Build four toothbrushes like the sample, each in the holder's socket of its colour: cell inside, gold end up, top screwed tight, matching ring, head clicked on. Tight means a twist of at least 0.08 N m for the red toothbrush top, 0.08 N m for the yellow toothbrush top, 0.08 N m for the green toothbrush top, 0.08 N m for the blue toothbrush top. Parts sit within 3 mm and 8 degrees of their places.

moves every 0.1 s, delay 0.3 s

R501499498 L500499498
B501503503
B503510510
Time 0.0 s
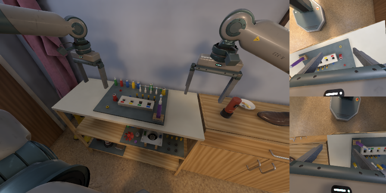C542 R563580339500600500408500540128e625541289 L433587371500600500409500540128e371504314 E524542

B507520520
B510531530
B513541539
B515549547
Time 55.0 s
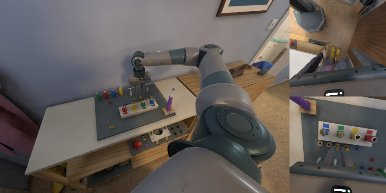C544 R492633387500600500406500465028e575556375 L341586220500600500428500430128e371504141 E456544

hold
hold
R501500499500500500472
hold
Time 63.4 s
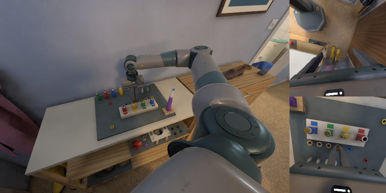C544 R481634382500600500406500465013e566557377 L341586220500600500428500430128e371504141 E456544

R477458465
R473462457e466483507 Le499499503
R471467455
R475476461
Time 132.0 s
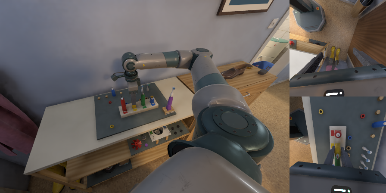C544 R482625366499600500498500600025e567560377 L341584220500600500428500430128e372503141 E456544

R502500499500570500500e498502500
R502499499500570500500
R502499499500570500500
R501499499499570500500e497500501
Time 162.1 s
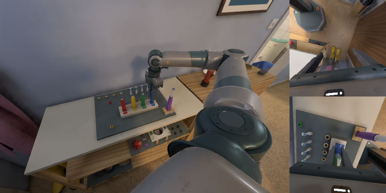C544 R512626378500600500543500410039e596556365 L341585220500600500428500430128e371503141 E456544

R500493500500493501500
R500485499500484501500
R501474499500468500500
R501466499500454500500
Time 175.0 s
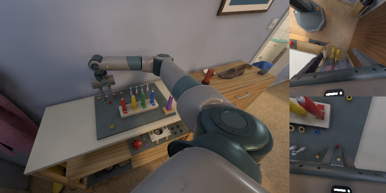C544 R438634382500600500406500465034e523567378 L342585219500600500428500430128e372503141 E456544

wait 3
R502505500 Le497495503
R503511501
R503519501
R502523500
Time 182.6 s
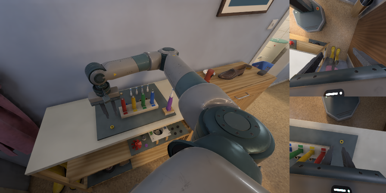C544 R454627337502600500406501465034e526563379 L342586220500600500428500430128e372503141 E456544

R500510498
hold
hold
hold
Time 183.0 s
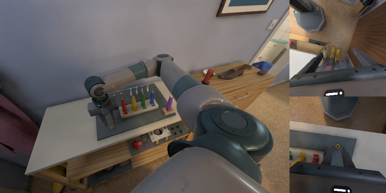C544 R452635334500600500406500465034e524568378 L342586220500600500428500430128e372503141 E456544

R501505501
R502512501
R502519501
R502522500
R501518499
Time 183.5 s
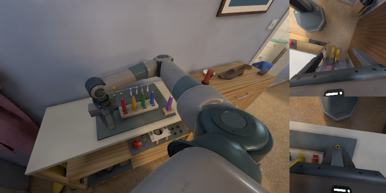C544 R452637334500600500406500465034e524569378 L342586220500600500428500430128e372504141 E456544

R501511499
R501505500
hold
hold
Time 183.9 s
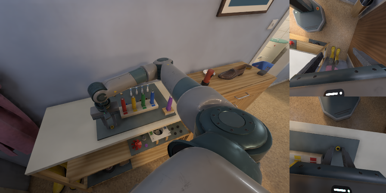C544 R452643334500600500406500465034e524573377 L342586220500600500428500430128e372504141 E456544

R502499500500500501466
hold
hold
hold
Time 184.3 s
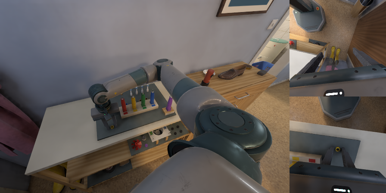C544 R452644334500600500406500465034e525573377 L342586220500600500428500430128e372503141 E456544

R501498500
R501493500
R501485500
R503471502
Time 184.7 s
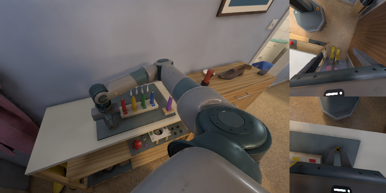C544 R452644334500600500406500465019e525573377 L342586220500600500428500430128e372503141 E456544

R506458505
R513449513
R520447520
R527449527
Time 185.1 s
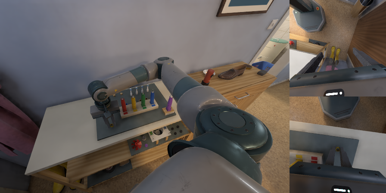C544 R453636335499600500406499465020e526569378 L342586220500600500428500430128e372503141 E456544

R532452531500500499500e541469505
R535457535e546472503
R537461538
R539466540
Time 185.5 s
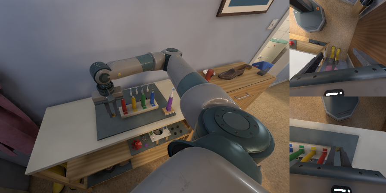C544 R460619343499600500406499465019e536559381 L342586220500600500428500430128e372504141 E456544

R539470541
R538476539
R534484534
R525495524
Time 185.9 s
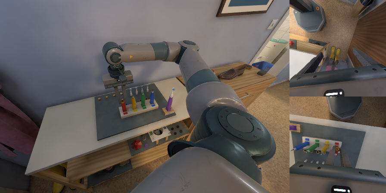C544 R473607356500600500406500465019e554552380 L342586220500600500428500430128e372504141 E456544

R515504515
R507507507
R503506502
R501504500
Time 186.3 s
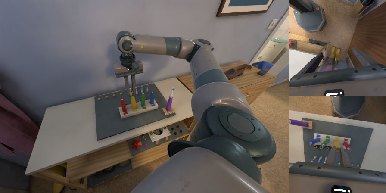C544 R482604366500600500406500465019e564551378 L341586220500600500428500430128e371504141 E456544

hold
R501502499
hold
hold
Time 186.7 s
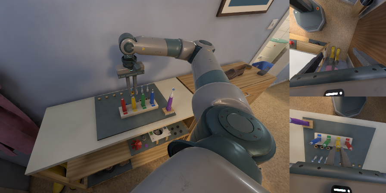C544 R482605367500600500406500465019e565552378 L341586220500600500428500430128e371504141 E456544

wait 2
R501503500
R501507500
R501512500
R501513500
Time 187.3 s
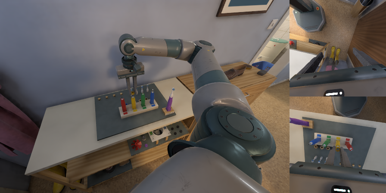C544 R482606366500600500406500465019e565552378 L341586220500600500428500430128e371504141 E456544

R501512500
R500508500
R500505499
R501504499
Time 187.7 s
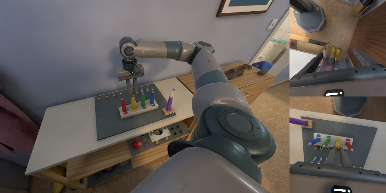C544 R482610367500600500406500465019e566554378 L341586220500600500428500430128e371504141 E456544

R501504499
Re499499500
R501502500
hold
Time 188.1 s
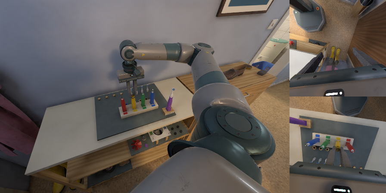C544 R482612367500600500406500465019e566555378 L341586220500600500428500430128e371504141 E456544

hold
R501499499
hold
hold
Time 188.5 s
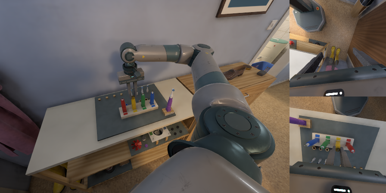C544 R482615367500600500406500465019e566556377 L341588220500600500428500430128e371504141 E456544

hold
R501501500
R501503500500500500515
hold
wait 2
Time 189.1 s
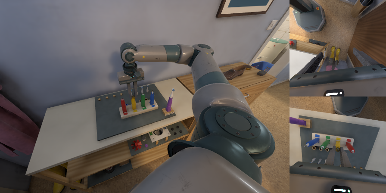C544 R482615367500600500406500465020e566556377 L341588220500600500428500430128e371504141 E456544

R500498499
R500492499
R500485499
R500475500
R498469502
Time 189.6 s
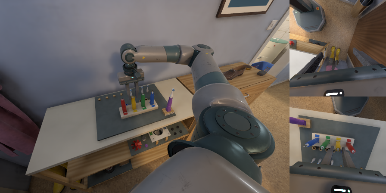C544 R482615367500600500406500465034e566556378 L341588220500600500428500430128e371504141 E456544

R492477507
R486493511
R481518515
R477536518
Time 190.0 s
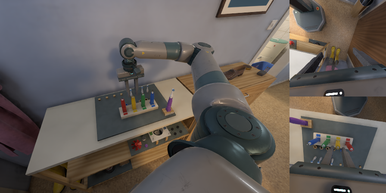C544 R481607367500600500406500465034e564553378 L341587220500600500428500430128e371504141 E456544

R477550519
R478554517e481522502
R482553514e484520501
R486548511
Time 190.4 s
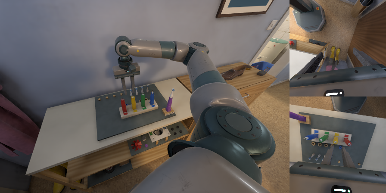C544 R475613373501600500406500465034e558557379 L341588220500600500428500430128e371504141 E456544

R491538507
R495528504
R499517502
R500509501
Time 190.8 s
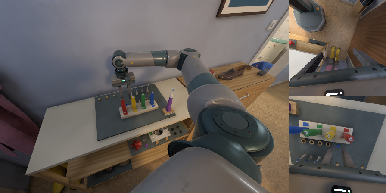C544 R468631377501600499406501465034e553563379 L342587220500600500428500430128e371504141 E456544

hold
hold
hold
R501505499
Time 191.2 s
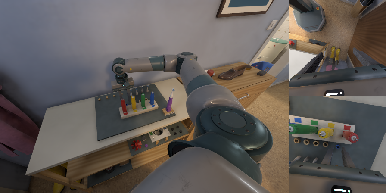C544 R467637378500600500406500465034e552566379 L342587219500600500428500430128e371504141 E456544

R502512499
R502519499
R501521500
R500517500
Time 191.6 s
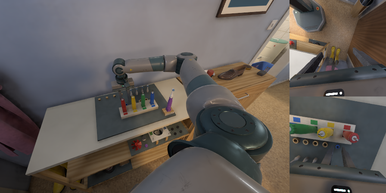C544 R467639378500600500406500465034e552566379 L342587220500600500428500430128e371504141 E456544

R500511500
hold
R501501499
hold
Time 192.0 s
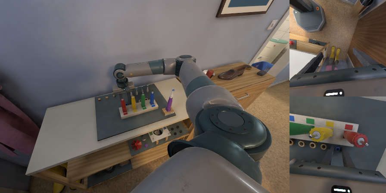C544 R467645378500600500406500465034e552569379 L342587220500600500428500430128e371504141 E456544

R501500499500500500466
hold
hold
R501499500
R501495500
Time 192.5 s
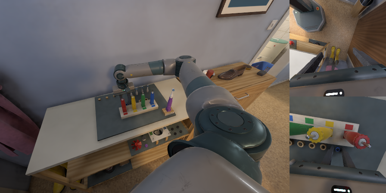C544 R467646378500600500406500465019e552570379 L342587220500600500428500430128e371504141 E456544

R501489500
R503477500
R506463499
R512451499
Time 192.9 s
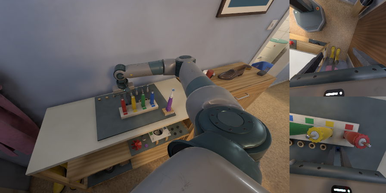C544 R467645378500600500406500465020e552569379 L342587220500600500428500430128e371504141 E456544

R520445499
R529445499
R538448499
R546454498
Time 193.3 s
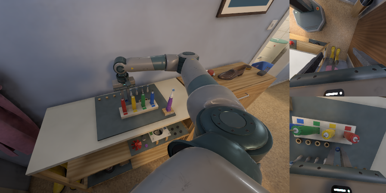C544 R470630378500600500406500465020e556563379 L342587219500600500428500430128e371504141 E456544

R552459498
R556465498
R559471499
R559478499
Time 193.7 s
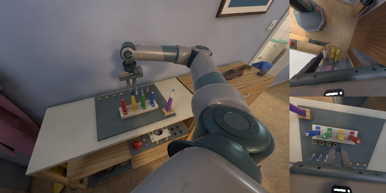C544 R484614378500600501406500465020e569556377 L342587220500600500428500430128e371504141 E456544

R555485498
R545492498
R531499499
R517504499
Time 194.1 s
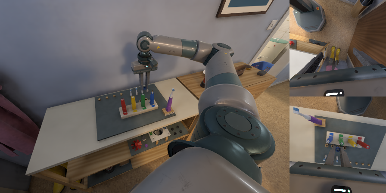C544 R504605378500600500406500465020e587552370 L341587220500600500428500430128e371504141 E456544

R508505499
R503504499
R501502500
R501502499
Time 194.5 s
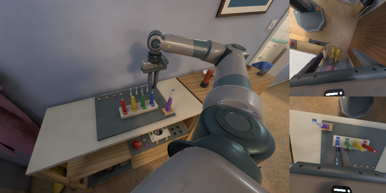C544 R512606378500600500406500465020e595552366 L341587220500600500428500430128e371504141 E456544

hold
R500501499
hold
hold
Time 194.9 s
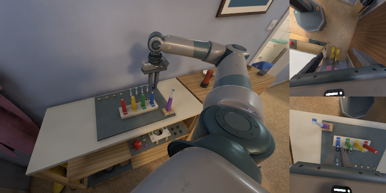C544 R512607378500600500406500465020e595552366 L341587220500600500428500430128e371504141 E456544

hold
R501499499
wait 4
R501502499
R501506498
R501511498
R501514499
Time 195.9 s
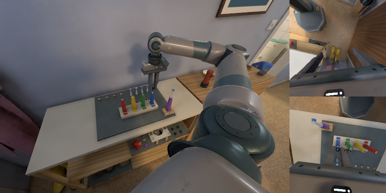C544 R512607378500600500406500465020e595552366 L341587220500600500428500430128e371504141 E456544

R501512499
R501509500
R500505499
R500504499
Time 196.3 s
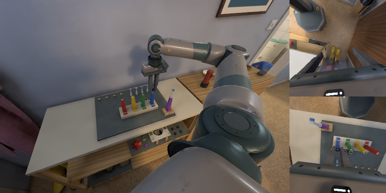C544 R512611377500600500406500465020e595553365 L341587220500600500428500430128e371504141 E456544

R500503499
R501503499
hold
hold
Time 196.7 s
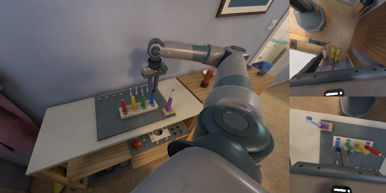C544 R512613377500600500406500465020e595554365 L341587220500600500428500430128e371504141 E456544

hold
R501501500
R501503500500500501514
hold
hold
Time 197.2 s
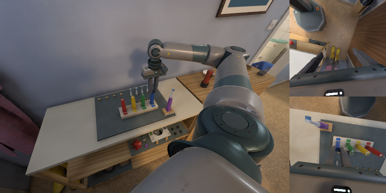C544 R512614377500600500406500465020e596554365 L341587220500600500428500430128e371504141 E456544

R500499499
R500498499
R500492499
R500486500e497494503
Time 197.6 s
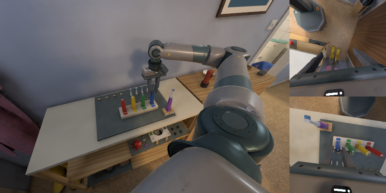C544 R512615378500600500406499465034e596554365 L341587220500600500428500430128e371504141 E456544

R496487508
R491493518500500500490
R484504532
R477513545
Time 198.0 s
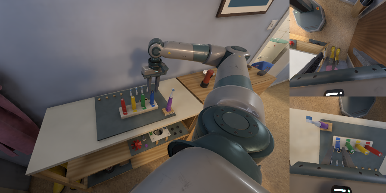C544 R512612378499600500406499465034e596553365 L341587220500600500428500430128e371504141 E456544

R473520553
R472523555
R473524552
R476522547
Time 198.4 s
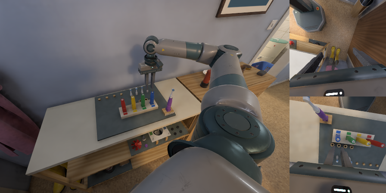C544 R505615392500600499406499465024e587554370 L341587220500600500428500430128e371504141 E456544

R482520536502501500500
R489516524
R494511513e488500504
R498506505e494499502
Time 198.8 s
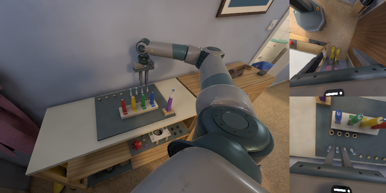C544 R496623408500600499406499465024e574558375 L341587220500600500428500430128e371504141 E456544

R500502501
hold
R501500499
hold
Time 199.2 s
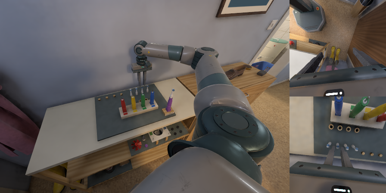C544 R494626412500600500406500466024e572558376 L342587220500600500428500430128e371504141 E456544

hold
R501506499500499500500
R501514499
R501529499
R501539499500499500500
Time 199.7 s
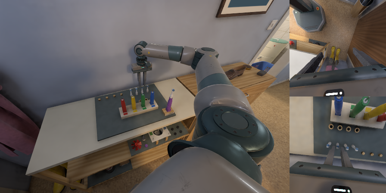C544 R494627411500600500406500466024e572559375 L341588220500600500428500430128e371504141 E456544

R501541499
R500535499
R500523500
R500513499
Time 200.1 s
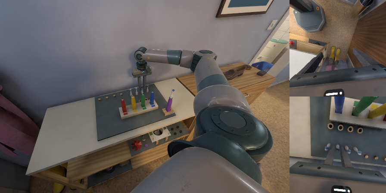C544 R495639411500600500406500465024e571563375 L341588220500600500428500430128e371504141 E456544

R500505499
hold
hold
R501499499500500500476
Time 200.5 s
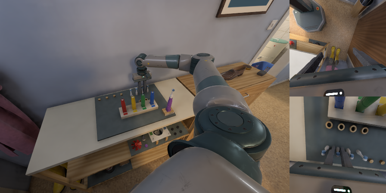C544 R494645411500600500406500465024e571565375 L341588220500600500428500430128e371504141 E456544

hold
hold
hold
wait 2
R500498500
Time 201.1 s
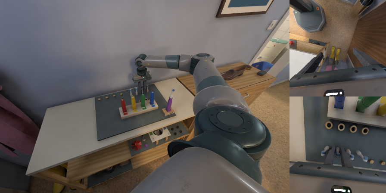C544 R495645411500600500406500465015e571565375 L341588220500600500428500430128e371504141 E456544

R500492500
R501484499
R503470494
R506458489
R511450478
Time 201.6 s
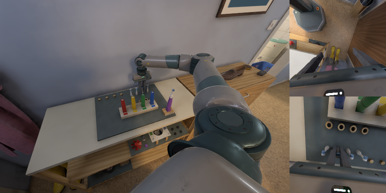C544 R495644411500600500406500465015e571565375 L341588220500600500428500430128e371504141 E456544

R517448469
R520450461
R523452456
R524455453
